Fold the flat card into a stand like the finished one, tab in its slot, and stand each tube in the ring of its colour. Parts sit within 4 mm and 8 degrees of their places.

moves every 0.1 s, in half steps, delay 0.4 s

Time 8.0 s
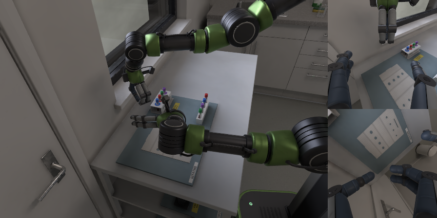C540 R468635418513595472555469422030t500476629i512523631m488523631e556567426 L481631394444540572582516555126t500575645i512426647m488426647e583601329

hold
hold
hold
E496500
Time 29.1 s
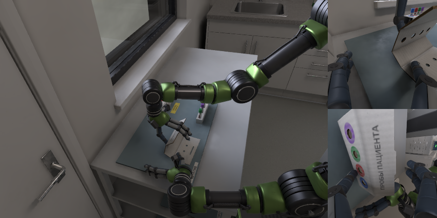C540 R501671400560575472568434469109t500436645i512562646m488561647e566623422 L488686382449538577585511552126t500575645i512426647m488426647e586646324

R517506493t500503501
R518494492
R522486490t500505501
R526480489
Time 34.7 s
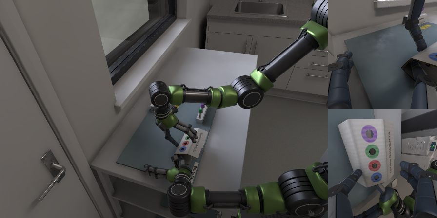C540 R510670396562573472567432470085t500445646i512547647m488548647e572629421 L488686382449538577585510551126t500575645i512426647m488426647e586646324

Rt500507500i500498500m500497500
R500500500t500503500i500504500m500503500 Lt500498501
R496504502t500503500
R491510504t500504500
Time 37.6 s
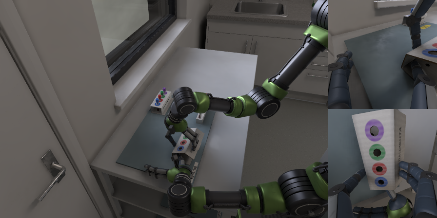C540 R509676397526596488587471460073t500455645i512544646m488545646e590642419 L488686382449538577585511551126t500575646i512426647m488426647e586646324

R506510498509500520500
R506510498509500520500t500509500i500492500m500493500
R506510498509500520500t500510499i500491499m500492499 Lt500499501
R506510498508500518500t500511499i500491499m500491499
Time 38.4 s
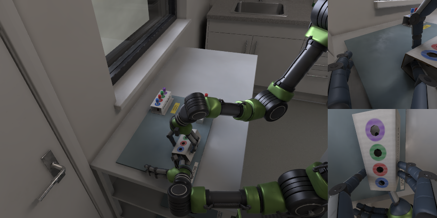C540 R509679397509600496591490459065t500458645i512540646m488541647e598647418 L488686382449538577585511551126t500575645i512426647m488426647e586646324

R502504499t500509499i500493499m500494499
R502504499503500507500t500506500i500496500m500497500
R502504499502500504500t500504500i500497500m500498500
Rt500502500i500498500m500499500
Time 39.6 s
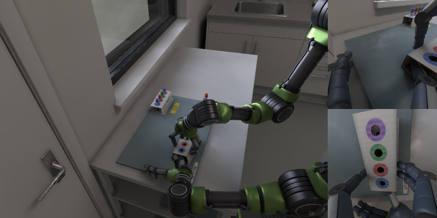C540 R510680396495600502591505459063t500459645i512539647m488539647e605649419 L488686382449538577585511551126t500575645i512426647m488426647e586646324

R496500502498500496500t500509499i500493499m500494499
Rt500507500i500495500m500496500
Rt500504500i500497500m500498500 Lt500499501
R499500503499500498500t500504500
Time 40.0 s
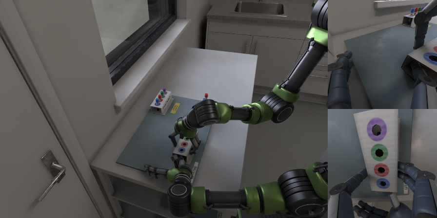C540 R509680397495600502591505459057t500462645i512536646m488536646e605649419 L488686382449538577585510551126t500575645i512426647m488426647e586646324

hold
R499500503499500498500t500507499i500494499m500495499
Rt500510499i500492499m500493499
R500502500t500511499m500492499
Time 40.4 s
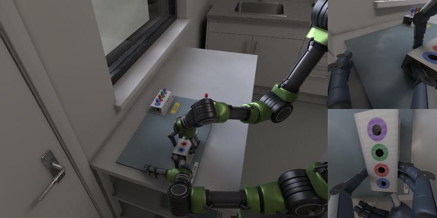C540 R509680397497600502591503458058t500462645i512537646m488537646e604649419 L488686382449538577585511551126t500575645i512426647m488426647e586646324

Rt500512499i500490499m500491500
Rt500511499
Rt500509499i500492499m500493499
Rt500508499i500494499m500495499 Lt500499500
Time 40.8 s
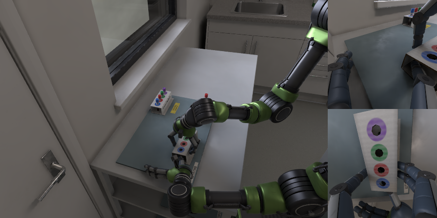C540 R509680397498600501591503458059t500461645i512537646m488538646e603649419 L488686382449538577585511551126t500575646i512426647m488426647e586646324

Rt500506499i500496499m500497499
Rt500504500i500497500m500498500
R504502498501500502500t500505500i500496500m500497500
R505502498502500504500t500507500i500494500m500495500
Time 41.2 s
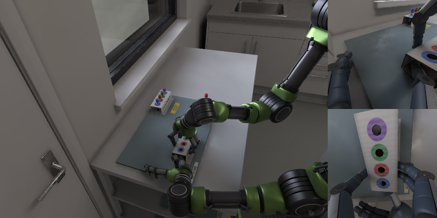C540 R508680397498600501591503458057t500462645i512536646m488536647e603649419 L488686382449538577585511551126t500575646i512426647m488426647e586646324

R507504497502500505500t500510499i500492499m500492499
R507504497502500506500t500513498i500490499m500491499
hold
Rt500512499i500491499m500492499
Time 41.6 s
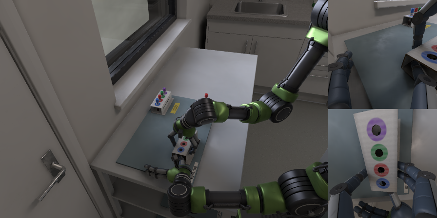C540 R509680397498600501591503458060t500461645i512537646m488538647e603649419 L488686382449538577585511551126t500575645i512426647m488426647e586646324

Rt500510499i500493499m500494499
Rt500508499i500494499m500495499
Rt500507499i500495499m500496499
Ri500496499
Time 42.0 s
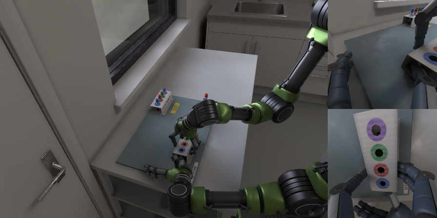C540 R509680397495600503591506458058t500461645i512536647m488536647e605649419 L488686382449538577585511551126t500575645i512426647m488426647e586646324

Rt500505500i500497500m500498500
R504502498t500501500i500499500m500499500
Rt500499500i500501500m500501500
R504502498
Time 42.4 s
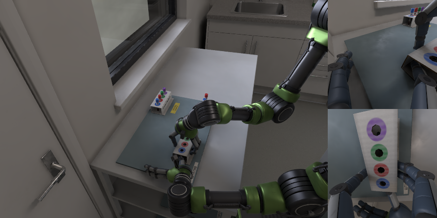C540 R510680396494600503591506458059t500461645i512536646m488536646e606650419 L488686382449538577585511551126t500575645i512426647m488426647e586646324

Rt500501500
R502500499t500500501i500500501m500500501
Rt500505500i500497500m500497500
Rt500510499i500492499m500493499
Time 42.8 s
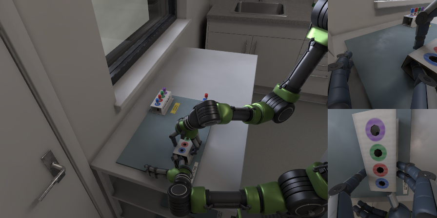C540 R510680396495600503591506459064t500458645i512539646m488539646e606650419 L488686382449538577585511551126t500575645i512426647m488426647e586646324

Rt500516498i500488499m500488499
Rt500516498i500488499m500488499
hold
Rt500510499i500494499m500494499
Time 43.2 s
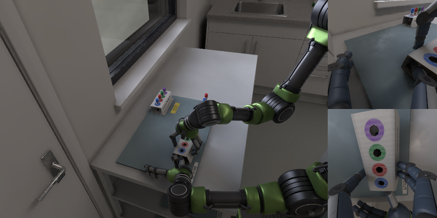C540 R510680396495600503591506458066t500457646i512540647m488540647e606650419 L488686382449538577585511551126t500575645i512426647m488426647e586646324

Rt500506500i500497500m500497500
Rt500504500i500499500m500499500
R501500502t500502500i500499500m500499500 Lt500498501
R497500503t500501500i500499500m500499500
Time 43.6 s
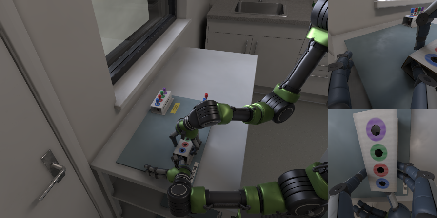C540 R510680396495600503591506458059t500460645i512536647m488536647e606650419 L488686382449538577585510551126t500575645i512426647m488426647e586646324

Rt500503500i500497500m500497500
R494500502499500498500t500508499i500494499m500494499
Rt500514498i500490498m500490498
R496500502t500517497i500487498m500487498
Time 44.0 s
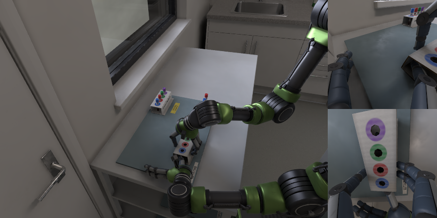C540 R510680396495600503591506459063t500458645i512538647m488538647e606650419 L488686382449538577585511551126t500575645i512426647m488426647e586646324

Rt500515498i500489499m500489499
Rt500512499i500492499m500492499
R500498500t500507500i500496500m500496500
Rt500505500i500498500m500498500
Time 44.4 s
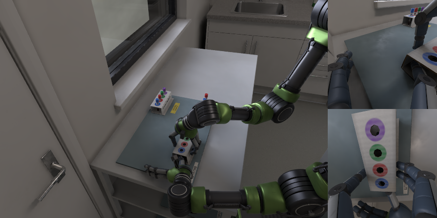C540 R510680396495600502591505459060t500459645i512536646m488537646e605649419 L488686382449538577585511551126t500575645i512426647m488426647e586646324

Rt500504500i500499500m500499500
Rt500503500i500499500m500499500
Rt500502500i500499500m500499500 Lt500499501
Rt500504500i500497500m500497500
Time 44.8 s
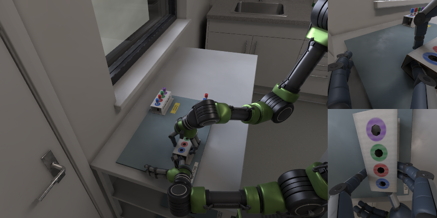C540 R509680397496600502591505459058t500460645i512535646m488535646e605649419 L488686382449538577585510551126t500575645i512426647m488426647e586646324

Rt500507499i500494499m500494499
Rt500511499i500491499m500491499
Rt500512499 Lt500499500
R503500501501500502500t500511499
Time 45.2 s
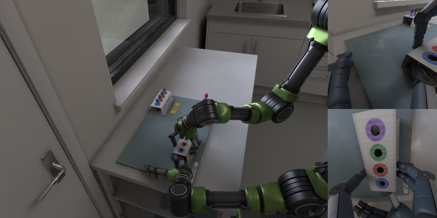C540 R509680397496600502591505459062t500459645i512538647m488538647e605649419 L488686382449538577585511551126t500575646i512426647m488426647e586646324

R504502500502500504500t500509499i500494499m500494499
R506502498503500507500t500506499i500496499m500496499
R506504498503500507500t500504500i500497500m500497500
R502502499503500507500t500503500i500498500m500498500
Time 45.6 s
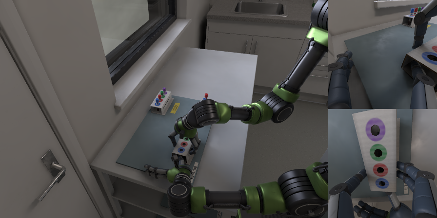C540 R509680397496600502591505459059t500460645i512536647m488536647e605649419 L488686382449538577585510551126t500575646i512426647m488426647e586646324

R499502503t500504500
R495502504t500507499i500496499m500496499
Rt500510499i500494499m500494499
R494502502i500493499m500493499
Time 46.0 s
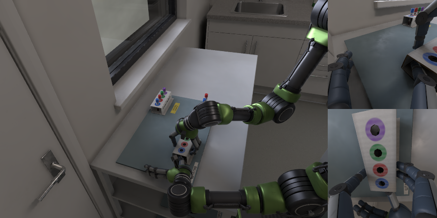C540 R510680396492600503591508459061t500459646i512536647m488536647e606650419 L488686382449538577585511551126t500575646i512426647m488426647e586646324

R494502502
R494502502t500507499
R495500504t500505500i500495500m500495500
R495500504t500504500i500496500m500496500
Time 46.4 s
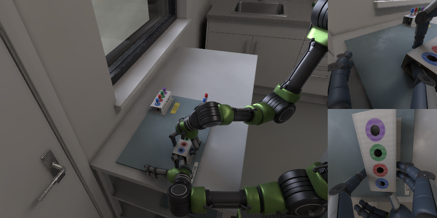C540 R509681397491600504591510459060t500460645i512537646m488537646e607650419 L488686382449538577585511551126t500575646i512426647m488426647e586646324

Rt500503500
R496500502500500500500t500504500
Rt500506499i500494499m500494499
Rt500507499
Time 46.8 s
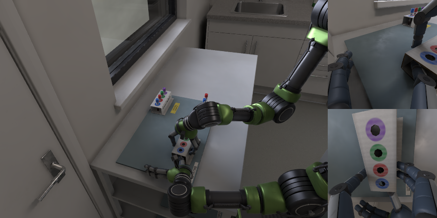C540 R508681397491600504591510459060t500460645i512537647m488537647e606650419 L488686382449538577585511551126t500575646i512426647m488426647e586646324

R500500500500500500500i500493499 Lt500499500
hold
hold
hold
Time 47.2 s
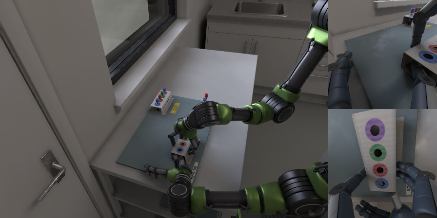C540 R508681397491600504591509459061t500460645i512537646m488537646e606650419 L488686382449538577585511551126t500575646i512426647m488426647e586646324

R504500498501500502500
hold
R505500498
R506500499
R508500499t500506499i500495500
R507500497
R507500497
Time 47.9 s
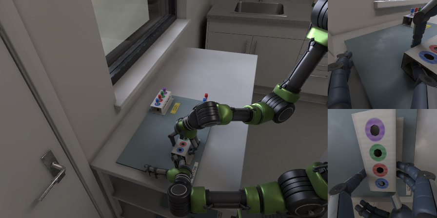C540 R508681397491600504591510459060t500460645i512537646m488537646e606650419 L488686382449538577585511551126t500575645i512426647m488426647e586646324

R506502498501500502500 Lt500498501
R504502498502500504500
R502502499502500506500
R502502499502500506500m500497500
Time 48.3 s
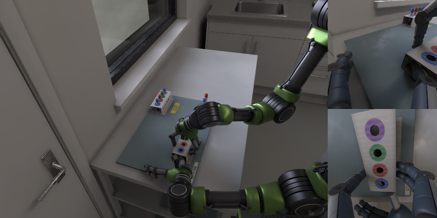C540 R509681397491600504591510459061t500459645i512536647m488536646e607650419 L488686382449538577585511551126t500575645i512426647m488426647e586646324

R502504499503500507500i500497500
R502504499503500507500t500506500 Lt500499501
R502504499503500507500
R503504501503500507500
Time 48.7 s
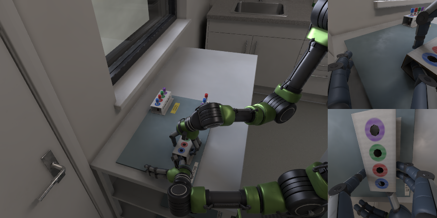C540 R510681396489599505590512459060t500459645i512536647m488536646e608650419 L488686382449538577585511551126t500575645i512426647m488426647e586646324

hold
Rt500507499
Rt500508499i500496499m500496500
hold
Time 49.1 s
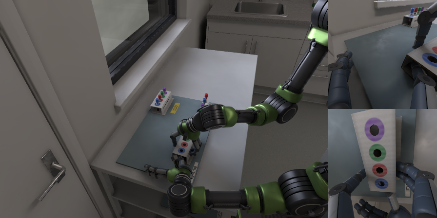C540 R510681396486599507590516459061t500459645i512536647m488536646e609651419 L488686382449538577585511551126t500575646i512426647m488426647e586646324

hold
R500500500499500498500t500504500i500498500m500498500
R500498500498500494500t500499500i500500501m500500501
R498498501497500493500t500499500i500502500m500502500
R498496501496500491500t500497500i500503500m500503500 L504516500
R499494503495500489500t500497500i500504500m500504500 L504500498
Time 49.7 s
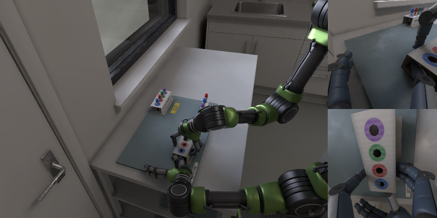C540 R510681396484598507590517459061t500459645i512536646m488536646e610651420 L488686382449538577585511551126t500575646i512426647m488426647e586646324

R499490503494500485500t500493500i500510500m500509500 L504484494
R498482501492500482500t500495500i500509500m500509500 L502478464491502508500
R498472501489500481500 L499472428t500499500
R501450502490500478500i500503500 L506464395
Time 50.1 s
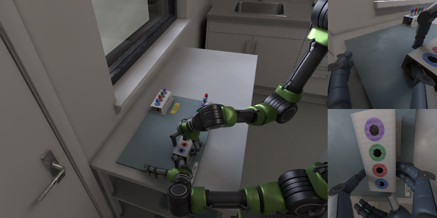C540 R510681396487599506590514459064t500457645i512538647m488538647e609651419 L488686382449538577585511551126t500575646i512426647m488426647e586646324

R501430502490500478500 L520456376t500501499
R503414501493500483500 L535446371
R501412502 L544442376
R503432501 L535454410
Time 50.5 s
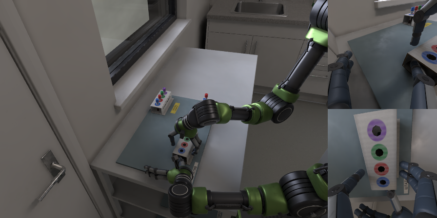C540 R509679396496600502591504458079t500451645i512547647m488547647e605649419 L488684378448540576585514551126t500574646i512426647m488426647e588647323

L524472450
hold
hold
hold
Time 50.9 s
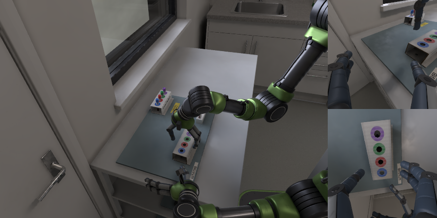C540 R509668396505600498591494458080t500451645i512548647m488548647e597646417 L491677359448540575585516550126t500575645i512426647m488426647e592649318

hold
hold
hold
R516482526494506507500t500509500i500492500m500492500
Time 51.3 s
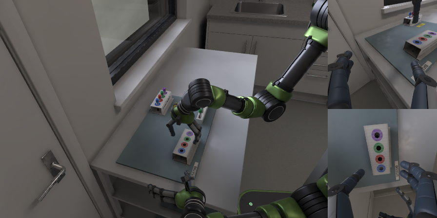C540 R509663396506600497591493458080t500451645i512548647m488548647e595645417 L494673352448540576585516550126t500575645i512426647m488426647e594650316

R528468553488514512500t500512500i500488500m500488500
R542468582482524519500t500512500i500488500m500488500
R552478599479528522500t500512500i500488500m500488500
R558490608478532525500t500512500i500488500m500488500
R560494612478532525500t500508500i500492500m500492500
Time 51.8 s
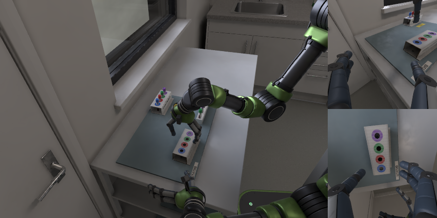C540 R510662398505600496590494457072t500455645i512544647m488544647e595645417 L494673352448540576585516550126t500575645i512426647m488426647e594650316

R560496612476532526500t500504499i500496499m500496499
R559496610476532526500t500503500i500497500m500497500
R559498610476532526500t500503499i500497499m500497499
R559498610478532525500t500508498i500493499m500494499
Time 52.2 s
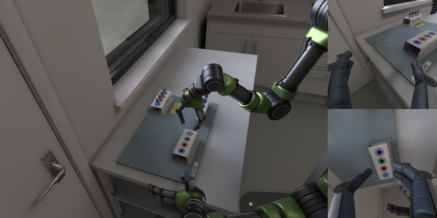C540 R517658412491599485583499445042t500470646i512530647m488529647e605650424 L494673352448540576585516550126t500575645i512426647m488426647e594650316

R559498610478532525500t500501500i500499500m500499500
R559498610478532525500t500505499i500496499m500496499
R559498610477534527500t500497502i500501501m500501501
R559500610479534527500t500502500i500497500m500498500
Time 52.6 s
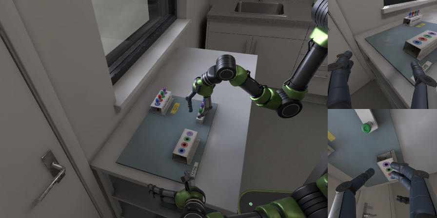C540 R525658429475594476573502431034t500475645i512525646m488525646e622655431 L494673352448540576585516550126t500575645i512426647m488426647e594649316

R560510612482532523500t500497501i500501501m500501501
R558520608486528517500
R542520582491520510500
hold
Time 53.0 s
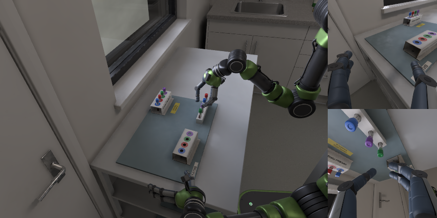C540 R534658446458586470559501420029t500477645i512523646m488523646e637656431 L494673352448540576585516550126t500575645i512426647m488426647e593649316

hold
R504500505
hold
L502498499
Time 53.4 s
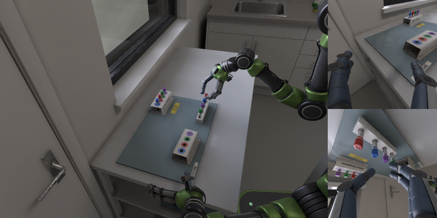C540 R541660462446579470548500412031t500475645i512523647m488523647e647655426 L494673352448540576585516550126t500575645i512426647m488426647e593649316

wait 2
R498526510t500505500i500495500m500495500
R493550518
R495564518t500505500i500495500m500495500
R497558512t500505500i500495500m500495500
R500542504t500505500i500495500m500495500
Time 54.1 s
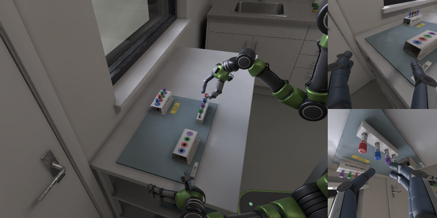C540 R542660463446579471546500411031t500475645i512523647m488523647e648655425 L494673352448540576585516550126t500575645i512426647m488426647e593649316

R503524501t500505500i500495500m500495500
Rt500505500i500495500m500495500
R502504499t500505500i500495500m500495500
Rt500501499i500499499m500499499
